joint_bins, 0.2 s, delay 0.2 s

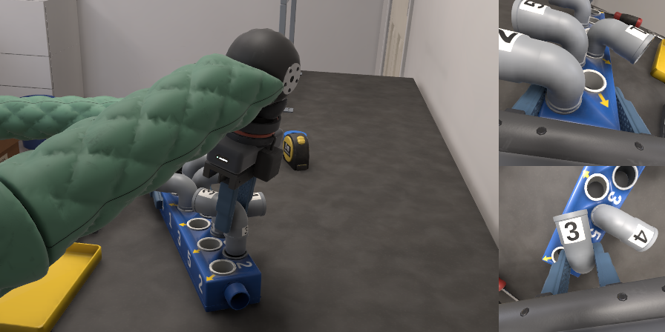R joints 96 80 -84 85 -80 102 85, 690 -735 102, -3 17 -99, 98 21 0, 30. L joints 76 -20 -71 39 129 -67 104, 778 -543 33, -45 -82 -36, -88 48 0, 75. Torso joints 449. Camera 189 -1194 461, 70 60 -39, 66 -75 4

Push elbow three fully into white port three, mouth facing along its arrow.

128 128 128 128 128 128 128 0 128 128 128 128 128 128 128 150 128
